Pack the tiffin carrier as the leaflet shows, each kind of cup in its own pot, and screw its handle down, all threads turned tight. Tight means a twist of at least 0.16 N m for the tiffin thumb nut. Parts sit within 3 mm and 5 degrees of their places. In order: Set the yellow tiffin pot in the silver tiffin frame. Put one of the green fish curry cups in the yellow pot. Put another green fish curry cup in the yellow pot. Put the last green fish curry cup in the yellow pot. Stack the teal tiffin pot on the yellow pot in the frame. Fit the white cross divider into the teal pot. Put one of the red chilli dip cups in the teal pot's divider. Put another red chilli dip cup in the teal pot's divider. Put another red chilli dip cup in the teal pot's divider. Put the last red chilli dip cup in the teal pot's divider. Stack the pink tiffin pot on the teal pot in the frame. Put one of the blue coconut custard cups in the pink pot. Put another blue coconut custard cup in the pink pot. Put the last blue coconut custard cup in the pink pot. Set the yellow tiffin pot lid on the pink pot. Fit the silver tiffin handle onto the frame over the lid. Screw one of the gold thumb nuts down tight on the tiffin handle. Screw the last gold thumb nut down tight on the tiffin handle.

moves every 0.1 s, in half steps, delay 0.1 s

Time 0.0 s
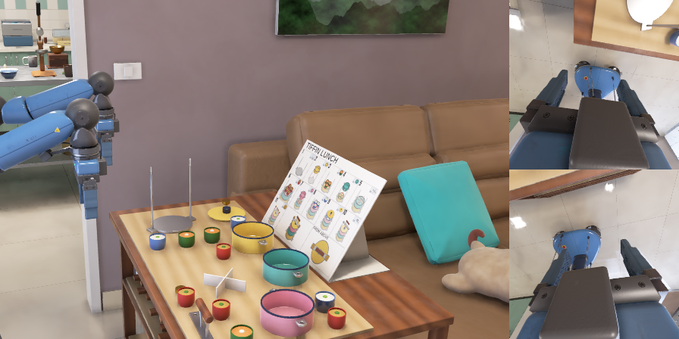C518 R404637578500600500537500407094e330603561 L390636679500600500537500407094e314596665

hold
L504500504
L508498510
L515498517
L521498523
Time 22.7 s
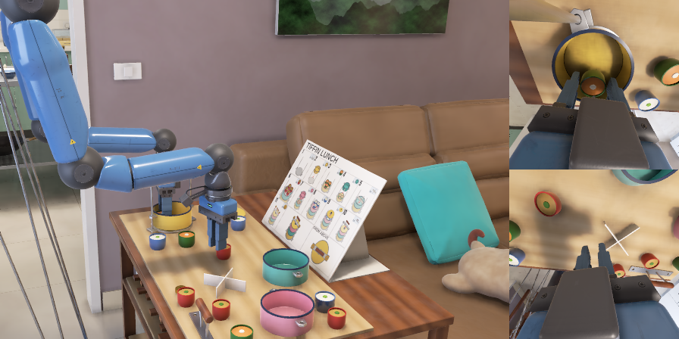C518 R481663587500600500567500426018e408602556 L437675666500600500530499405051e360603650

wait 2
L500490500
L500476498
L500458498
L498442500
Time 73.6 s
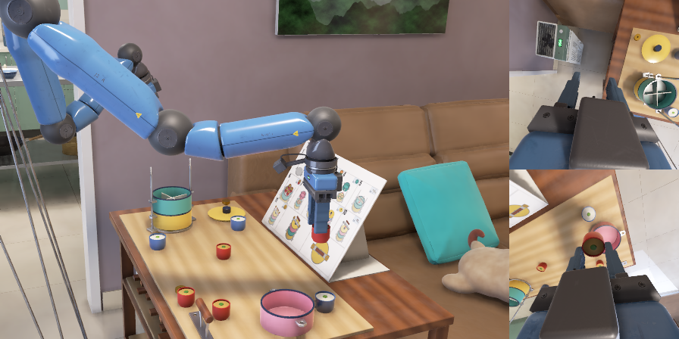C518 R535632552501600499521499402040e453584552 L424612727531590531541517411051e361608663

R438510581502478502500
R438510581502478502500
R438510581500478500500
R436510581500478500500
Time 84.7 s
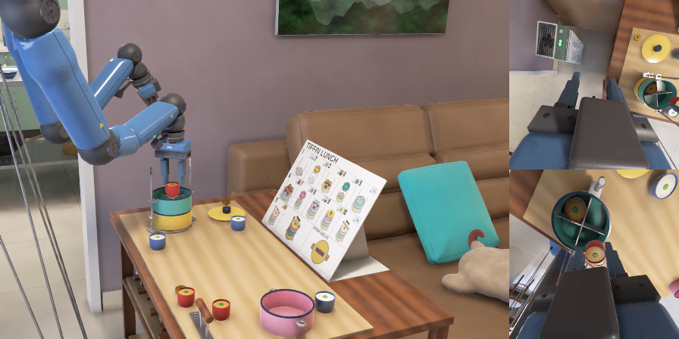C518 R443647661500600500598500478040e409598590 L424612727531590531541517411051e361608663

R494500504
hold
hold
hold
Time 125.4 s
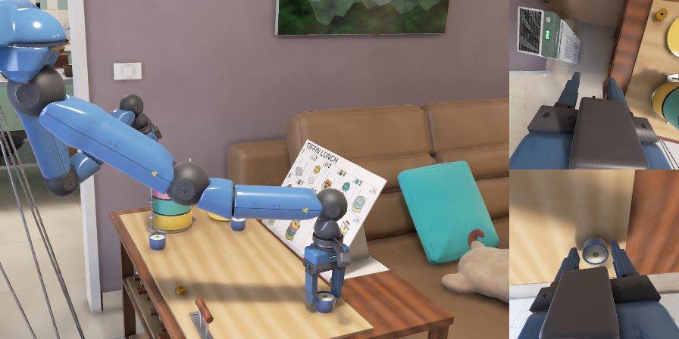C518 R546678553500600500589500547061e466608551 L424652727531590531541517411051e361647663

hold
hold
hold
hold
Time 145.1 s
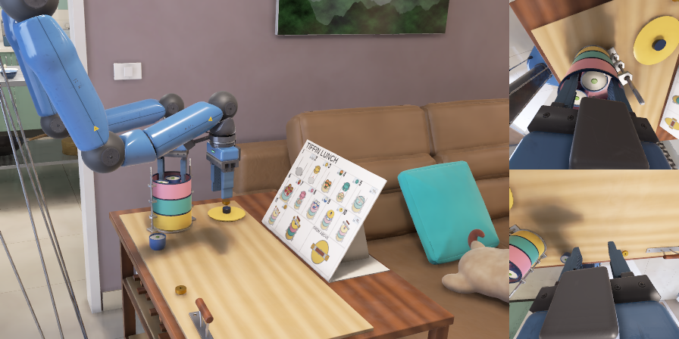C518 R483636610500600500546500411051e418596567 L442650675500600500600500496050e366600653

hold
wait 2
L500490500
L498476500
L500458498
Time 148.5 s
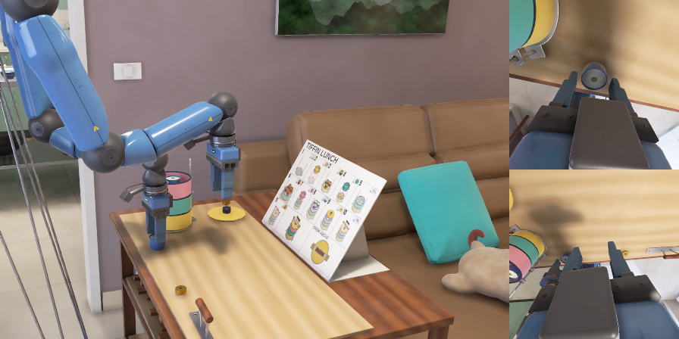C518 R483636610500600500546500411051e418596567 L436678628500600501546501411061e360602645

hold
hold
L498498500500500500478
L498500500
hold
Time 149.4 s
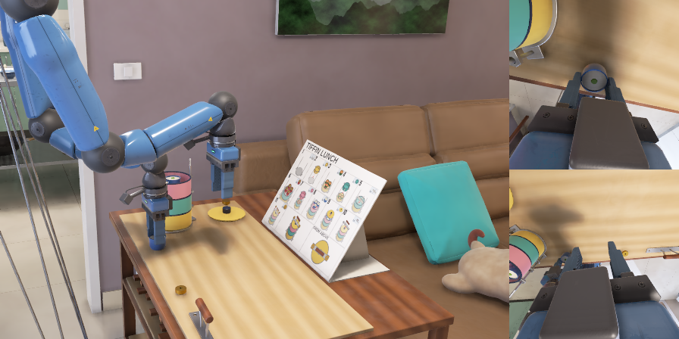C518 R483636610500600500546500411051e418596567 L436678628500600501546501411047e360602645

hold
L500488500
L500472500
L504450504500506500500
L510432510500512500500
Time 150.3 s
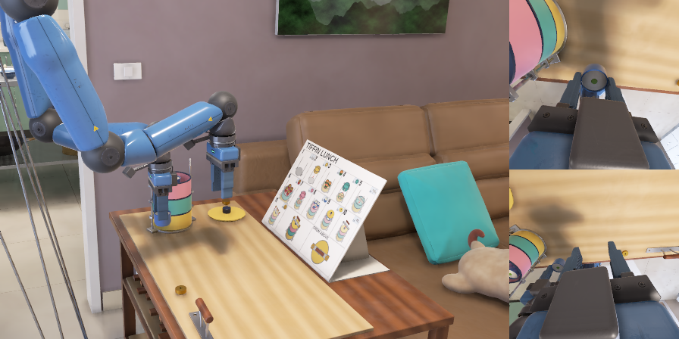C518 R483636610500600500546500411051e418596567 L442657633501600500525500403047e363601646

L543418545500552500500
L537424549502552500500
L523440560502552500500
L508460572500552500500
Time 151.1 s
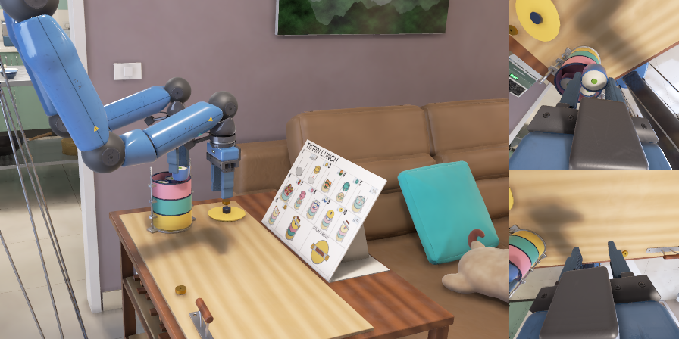C518 R483636610500600500546500411051e418596567 L448636662500600500451500413047e372599651

L494500518502510500500
L498500506500504500500
hold
hold
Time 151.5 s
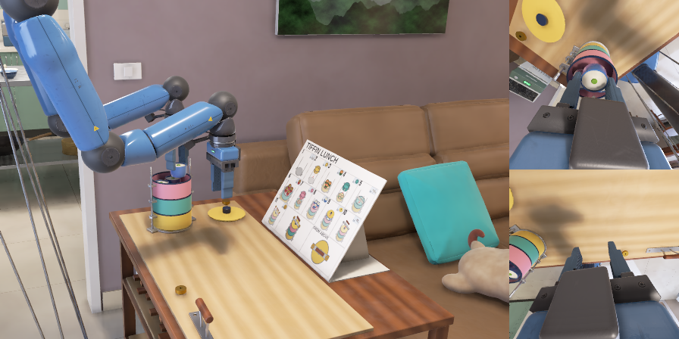C518 R483636610500600500546500411051e418596567 L447636665500600500446500416047e371599652

hold
L500506500
L502514498
L502526498
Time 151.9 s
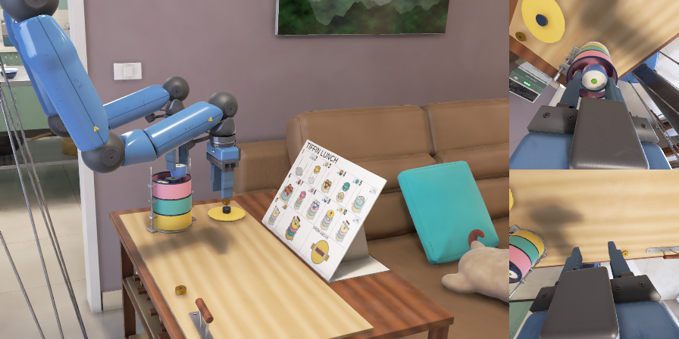C518 R483636610500600500546500411051e418596567 L447637665500600500446500416047e371599652

L502536498
L500540500
L498538500
L498532500
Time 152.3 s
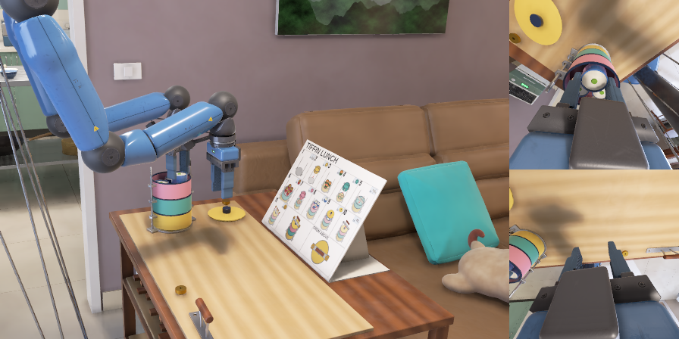C518 R483636610500600500546500411051e418596567 L448645664500600500446500416047e370600652

L500524500
L500516500
L500508500500500500510
L500502500500500500504
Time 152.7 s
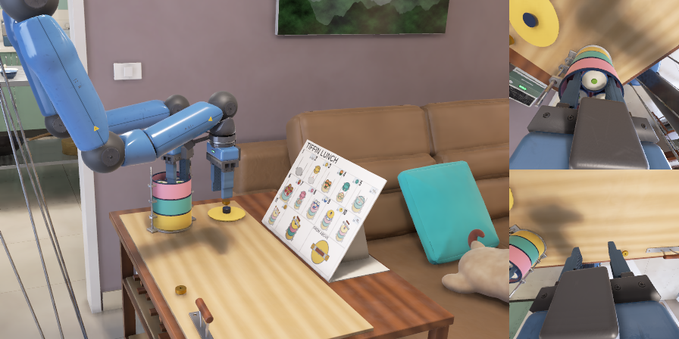C518 R483636610500600500546500411051e418596567 L448650664500600500446500416047e369600652

hold
hold
hold
hold
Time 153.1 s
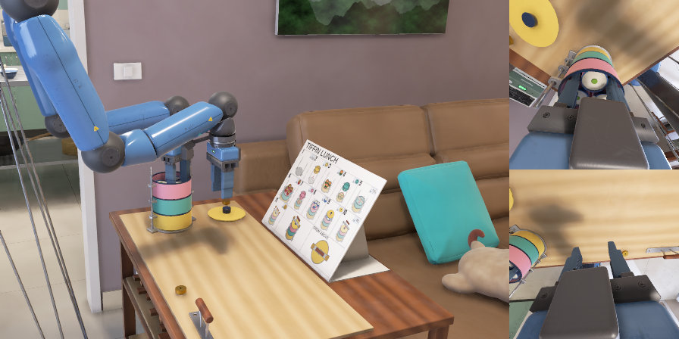C518 R483636610500600500546500411051e418596567 L448650664500600500446500416051e369600652

hold
hold
L500490500
L500478500
L500462500
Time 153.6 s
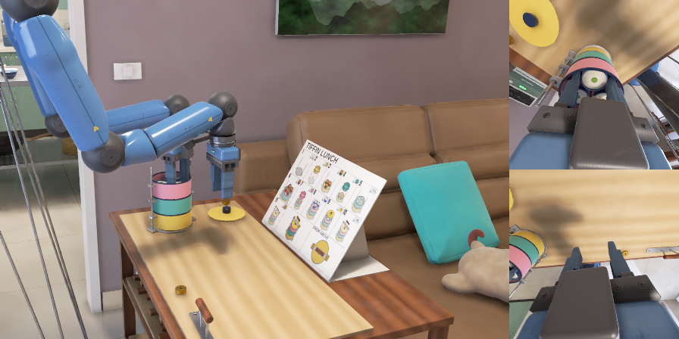C518 R483636610500600500546500411051e418596567 L448647665500600500446500416051e369600652

L502448498
L518448498500492500500
L536458499500482500500
L558476507500472500500
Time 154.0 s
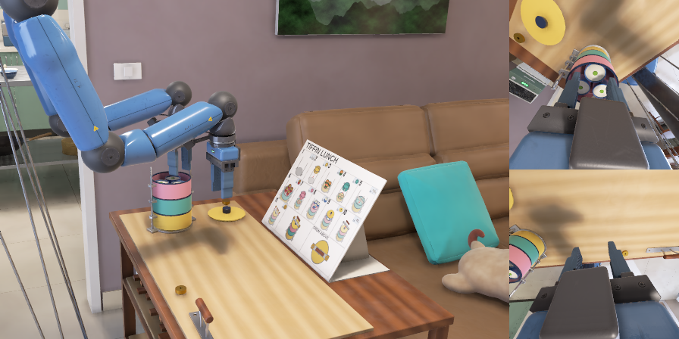C518 R483636610500600500546500411051e418596567 L452637664501600500452500412051e375598652

L574494516500462502492
L577506536500458500500
L571512555500456500500
L565518567500454500500
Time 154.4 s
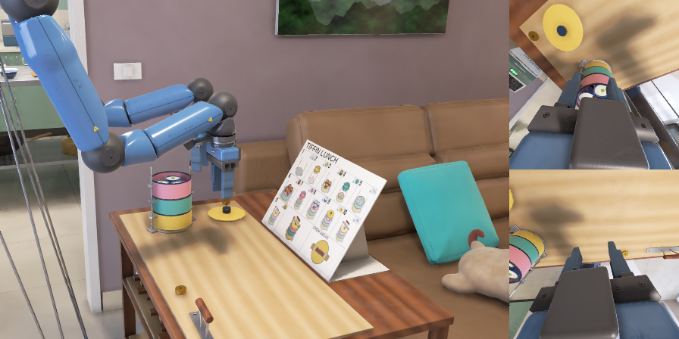C518 R483636610500600500546500411051e418596567 L468638671500600500481500402050e390591656

L562518575500454498500
L558518573500458498500
L551518567502462498500
L539512549502472498500
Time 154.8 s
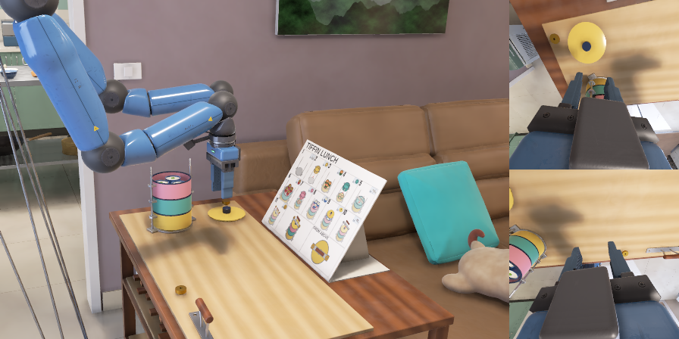C518 R483636610500600500546500411051e418596567 L480642687500600500513500401043e404580664

L525508531500482498500
L510504514500490498500
hold
L498498500
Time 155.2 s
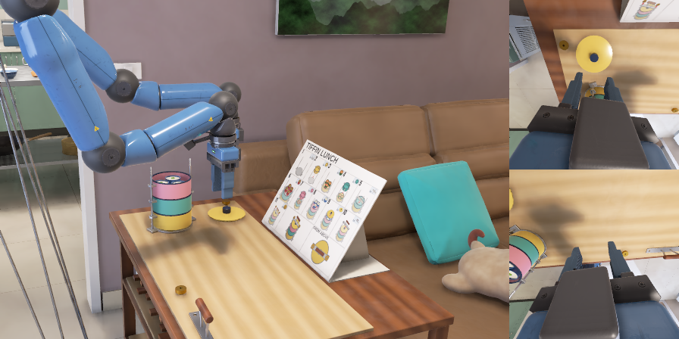C518 R483636610500600500546500411051e418596567 L484643691500600500522500402043e408577667

hold
L500500500
R500508500e500508500 L500508500e502506500
R500522500e500522500 L500522500e502520500
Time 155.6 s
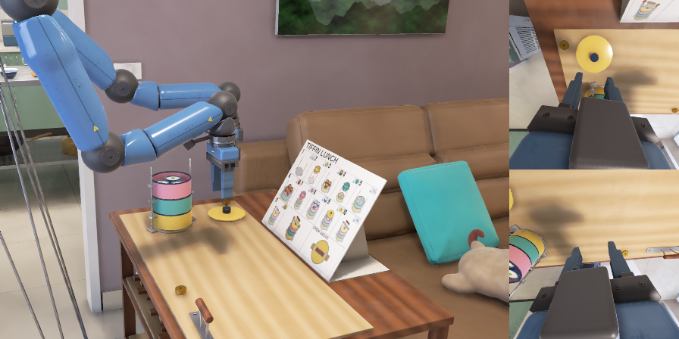C518 R483636610500600500546500411051e418597567 L484644691501600500522500402043e408577667

R500538500e500536500 L500538500e502534500
R500548500e498542498 L500548500e502540500
R500550500e498542498 L500550500e502540500
R500542500e500540500 L500542500e502538500
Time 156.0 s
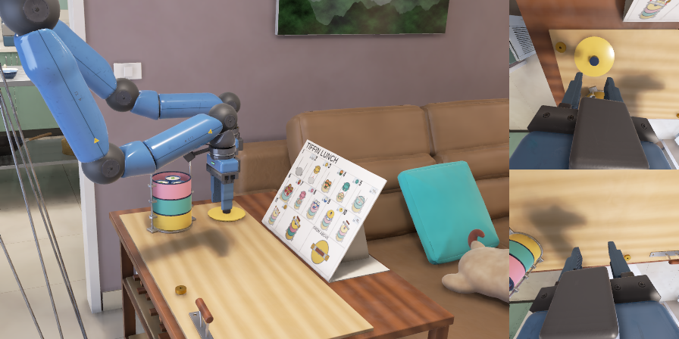C518 R483648610500600500546500411051e417605567 L484655691500600500522500402043e408585667

R500536500e500540500 L500536500e500538500
R500536500e500540500 L500536500e500540500
R500538498e500540500 L498540500e500540500
R500538498e500540500 L500538500e500540500
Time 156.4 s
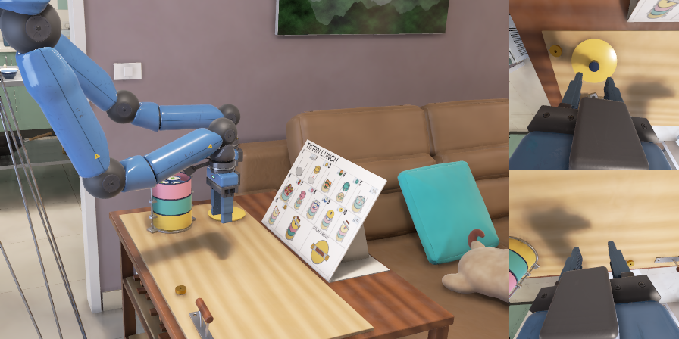C518 R483655610500600500546500411051e417614567 L484663691501600500522500402043e408594667

R500534500e500540500 L500534500e500540500
R498524500e502538502 L500524500e500540500
R498510500e502522502 Le500524500
R500502500
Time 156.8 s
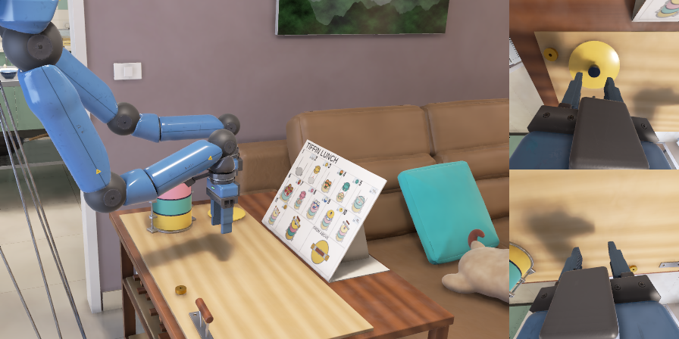C518 R483660610500600500546500411051e418621567 L484668691501600500522500402043e408602667

hold
hold
hold
L500512500
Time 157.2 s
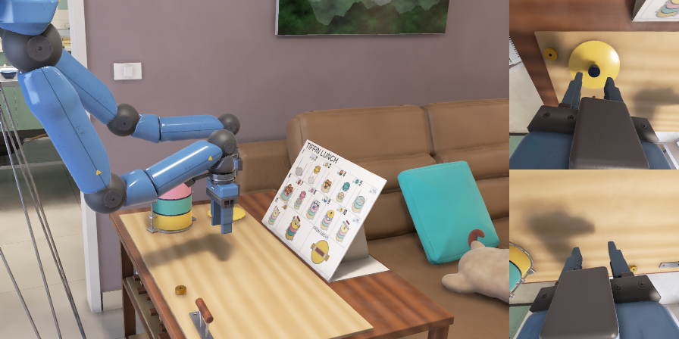C518 R483660610500600500546500411051e418621567 L484668691501600500522500402043e408601667

L498522498
L498534498500502502500
L498542498
L498540500
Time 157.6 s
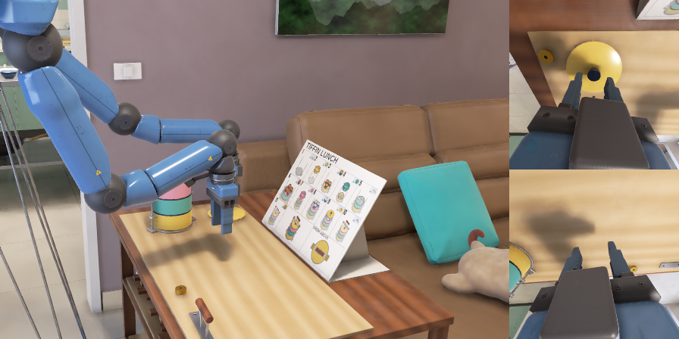C518 R483660610500600500546500411051e418621567 L484675691500600500521500402043e409600667

L498536500
L500524500
L500514500
hold
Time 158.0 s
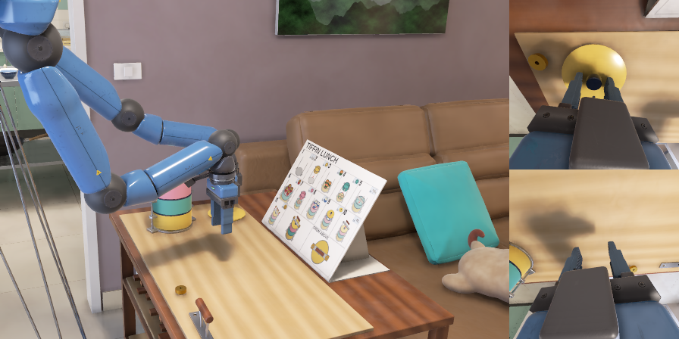C518 R483660610500600500546500411051e418621567 L483681691500600500521500402043e411598668

hold
L498500500500500500476
hold
L500500500
hold
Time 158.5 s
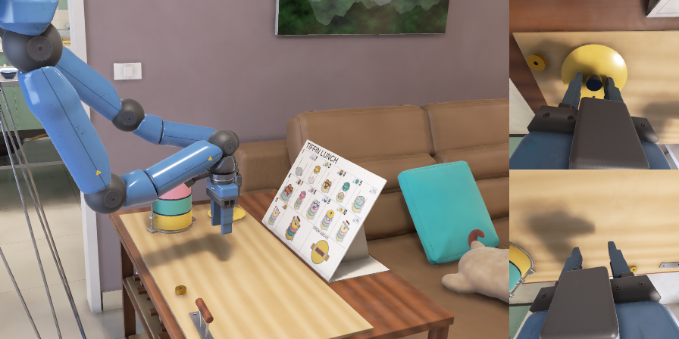C518 R483660610500600500546500411051e418621567 L483681691500600500521500402043e411598668

hold
hold
hold
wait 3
R500496500 L500494500
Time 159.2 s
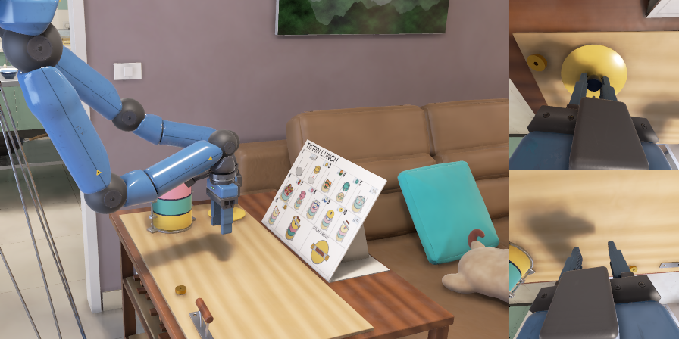C518 R483660610500600500546500411051e418621567 L483681691500600500521500402027e411597668

R500484500e500486500 L500484500e498488498
R498468500e500468500 L500470500e500470500
R498456500e500460500 L498456500e498462498
R498450500e502458500 L498448498e494466498
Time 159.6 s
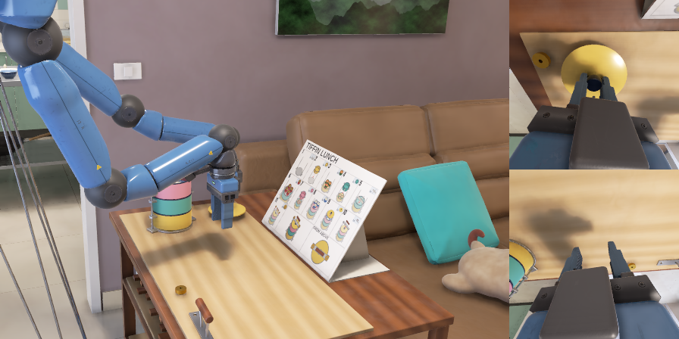C518 R483653610500600500546500411051e418615567 L483674691500600500521500402027e411593668

R498452500e502460500 L498450498e496466498
R500458500e500460500 L500456500e500462500
R500464500e500460500 L500462500e502460500
R500462500e500460500 L500462500e502458500
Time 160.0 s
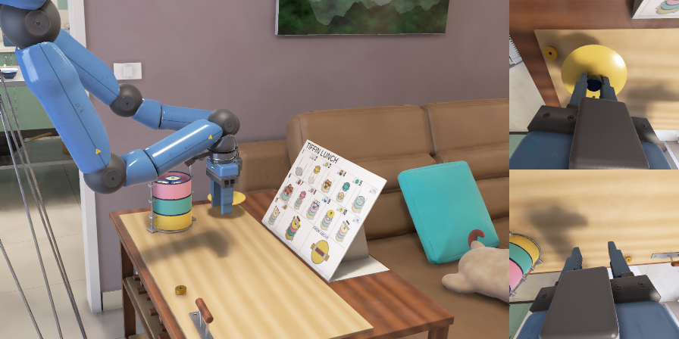C518 R483644610500600500546500411051e418607567 L483664691499600500521500402027e410585668

R500462498e500460498 L500460500e500458500
R500460498e500460500 L500458500e500458500
R498466500e498460498 L500466500e504456500
R498480500e498470498 L500480500e506462502
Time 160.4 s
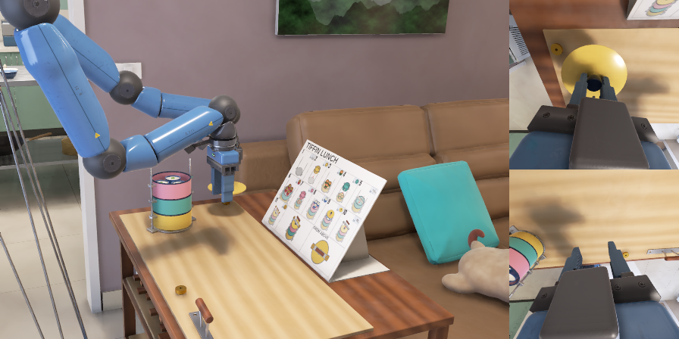C518 R483636610500600500546500411051e418598567 L483657691500600500521500402027e411575668

hold
hold
hold
hold
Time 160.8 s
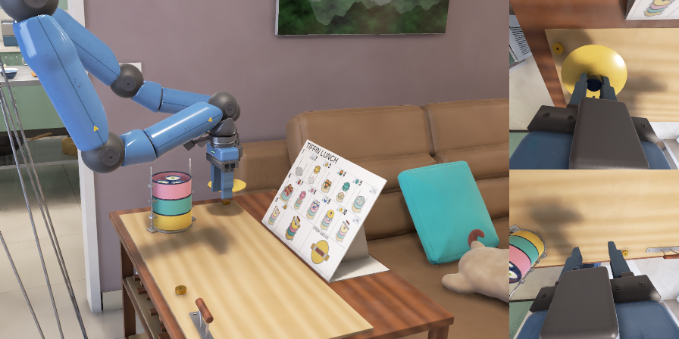C518 R483636610500600500546500411051e418596567 L483656691500600500521500402027e411573668

hold
L496492486500494500500
L491486468500488500500
L487476442500480500500
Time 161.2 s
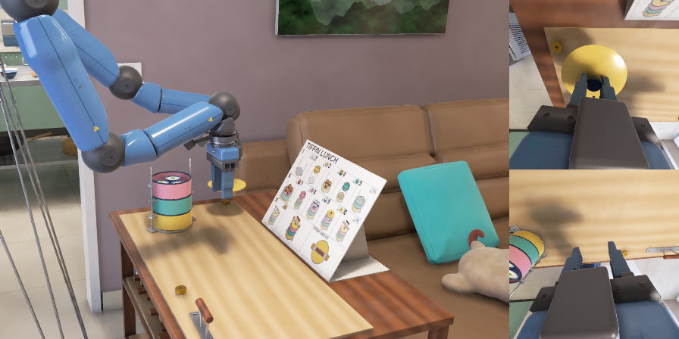C518 R483636610500600500546500411051e418596567 L483655688500600500525500403027e409576666

L484468420500470500500
L482464408500466500500
L480462404500464500500
L480460402500462500500
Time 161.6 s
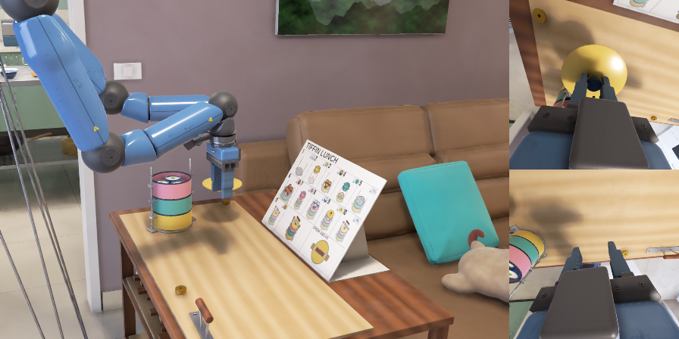C518 R483636610500600500546500411051e418596567 L479648669500600500548500412027e400585656

L480462404500462500500
L474466419500464502500
L463470441498464502500
L446480481498462500500
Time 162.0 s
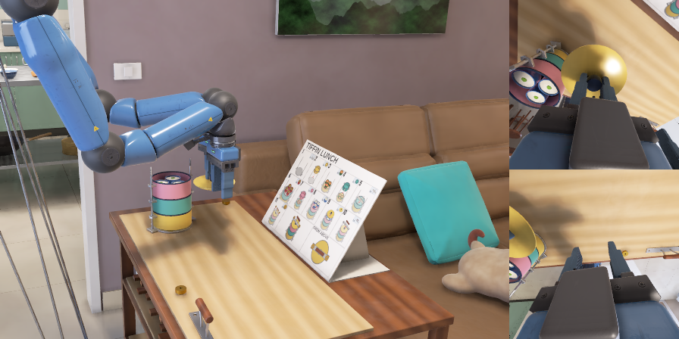C518 R483636610500600500546500411051e418596567 L473640651500600501571500429027e393590649

L428490518500462500500
L417496544500464500500
L411498554500464500500
L413500556500464502500
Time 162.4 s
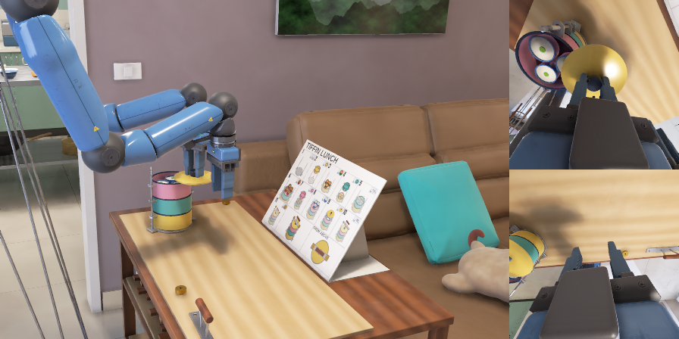C518 R483636610500600500546500411051e418596567 L456639659501600500588499452027e378597651

L423500550500468502500
L445500537500478502500
L464500523500486500500
L482500510502492500500
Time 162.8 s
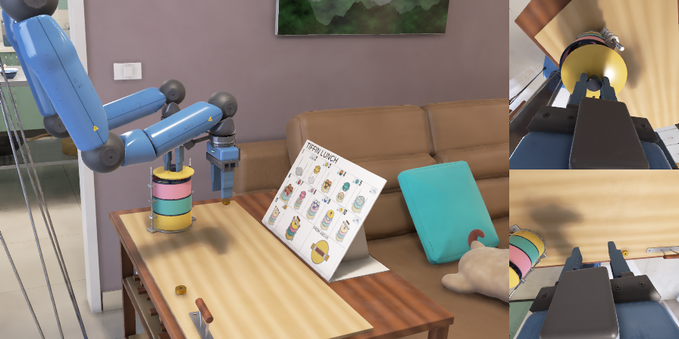C518 R483636610500600500546500411051e418596567 L443639667500600500595500469027e367600652

L494500504
hold
hold
hold
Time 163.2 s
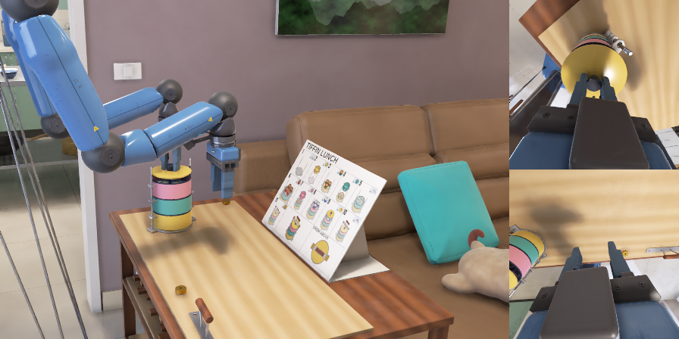C518 R483636610500600500546500411051e418596567 L442639668500600501595500470027e366600652

L500502500
L498506500498500500500
L498510500
L500514500
L500514500
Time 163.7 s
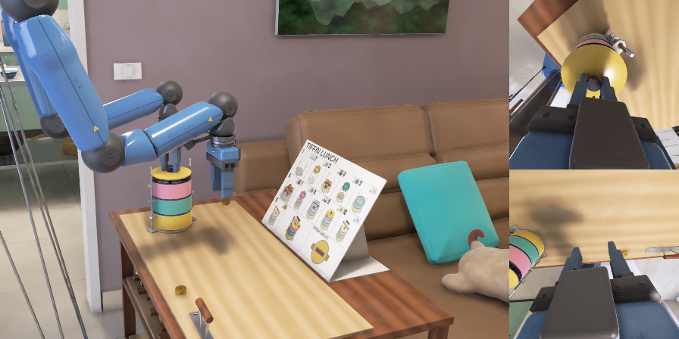C518 R483636610500600500546500411051e418596567 L442641668500600500595500470027e366600652

L500512500
L500506500
L498504500500500500516
hold
